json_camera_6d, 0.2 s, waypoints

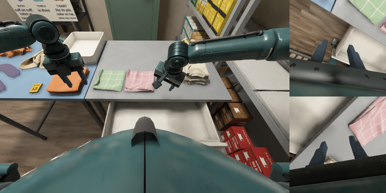R 93 -54 550, -4 34 94, -87 -47 13, 56. L -279 -57 489, 0 61 79, 97 -20 16, 50. Base. Head 0 53. Camera 1345, 0 -61 -79
{"right": {"position": [0.093, -0.054, 0.550], "rotation": [-0.489, 0.815, -0.310, -0.871, -0.472, 0.134], "gripper": 0.056}, "left": {"position": [-0.279, -0.057, 0.489], "rotation": [-0.257, -0.766, 0.589, 0.966, -0.204, 0.156], "gripper": 0.050}, "base": [0.000, 0.000, 0.000], "head": [0.000, 0.919]}

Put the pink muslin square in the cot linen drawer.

{"right": {"position": [0.088, -0.060, 0.561], "rotation": [-0.445, 0.838, -0.317, -0.894, -0.436, 0.102], "gripper": 0.056}, "left": {"position": [-0.279, -0.057, 0.489], "rotation": [-0.258, -0.767, 0.588, 0.966, -0.204, 0.157], "gripper": 0.050}, "base": [0.000, 0.000, 0.000], "head": [0.000, 0.918]}
